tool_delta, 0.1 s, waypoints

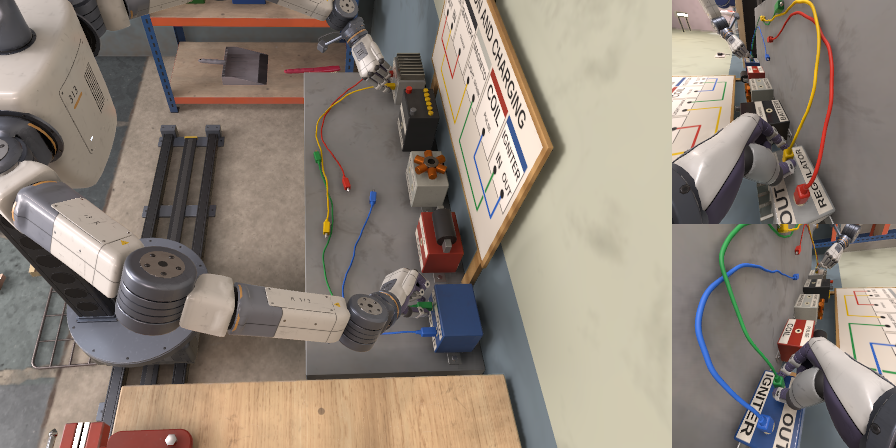R 200 892 440, 73 68 1, -1 0 100, 7, tips 12 29 126, 16 57 127, 7 45 62, -10 43 56, -22 42 51. L 172 892 1103, 74 67 -2, 3 0 100, 5, tips 17 -34 124, 16 -62 126, 7 -45 62, -10 -43 56, -22 -42 51. Base. Camera 1741, 3 82 58, 100 -4 0

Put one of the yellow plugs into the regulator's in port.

R499501495500500500513t502493499i499512498m500498505r500497505l500498504 L500500496500500499509t500507500i499494499m500501506r500501504l500502505 B500499500
